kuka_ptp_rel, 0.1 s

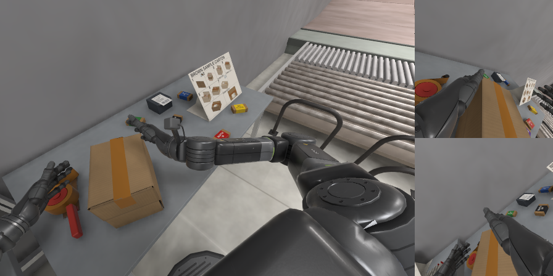R joints 44 44 -60 133 5 -49 135, 435 -7 323, 28 92 -28, 96 -29 2, 23, tips 56 104 75, 25 135 106, 4 148 107, -16 136 106, -36 113 96. L joints 23 60 -41 113 68 -16 70, 471 153 225, 14 -93 -34, -98 -17 5, 23, tips 57 -104 74, 25 -135 106, 4 -148 107, -16 -136 106, -36 -114 95. Torso joints 339. Base. Head -32 46. Camera 65 -42 671, 58 -37 -73, -53 -85 1

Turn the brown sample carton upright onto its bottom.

R: PTP_REL {A1 -5.54, A2 -2.57, A3 0.62, A4 -0.51, A5 -6.71, A6 -2.88, A7 5.37}
R: GRIP(22.8)
L: PTP_REL {A1 -6.16, A2 -5.67, A3 5.86, A4 1.92, A5 -7.81, A6 -3.36, A7 6.64}
